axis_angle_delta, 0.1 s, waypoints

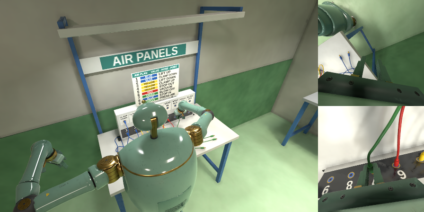R 600 -465 106, 39 2 -92, 0 100 2, 13. L 328 499 276, 15 -14 -98, 65 76 -1, 31. Base. Camera -472 201 1079, 76 -33 -55, -43 -90 -4

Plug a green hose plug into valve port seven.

right position: -0.2 -0.1 0.1; rotation: -0.23 -0.91 -0.36 0.2; gripper: 0.0
left position: -0.1 0.0 0.0; rotation: 0.05 -0.50 0.86 0.6
base: 0.0 0.0 0.0
